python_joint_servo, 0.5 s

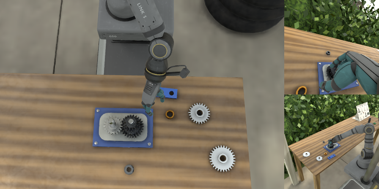R joints 39 11 66 124 -69 36 122, 479 124 128, 20 27 -94, 79 -61 -1, 29, tips 13 11 105, 13 68 106, 5 37 62. Torso joints 534. Base. Camera 708 86 1035, -28 -1 -96, -3 100 0
arm.servo_j([0.684, 0.199, 1.152, 2.171, -1.211, 0.621, 2.122])
arm.gripper.move(0.029)
arm.move_thumb(0.013, 0.011, 0.105)
arm.move_index(0.013, 0.068, 0.106)
arm.move_middle(0.005, 0.037, 0.062)
torso.move(0.534)
base.move(0.000, 0.000, 0.000)

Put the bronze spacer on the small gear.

arm.servo_j([0.139, 0.635, 0.936, 2.030, -1.505, 1.121, 2.738])
arm.gripper.move(0.027)
arm.move_thumb(0.013, 0.011, 0.104)
arm.move_index(0.013, 0.066, 0.105)
